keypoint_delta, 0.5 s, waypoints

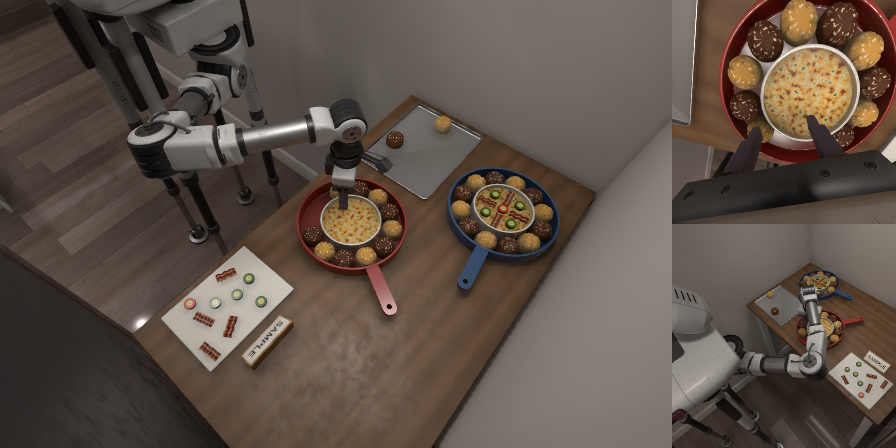R 20 745 565, 0 100 -1, -15 -1 -99, 62. Camera 830, 0 84 54, 100 0 0

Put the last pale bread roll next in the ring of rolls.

R587500588506499502497500503
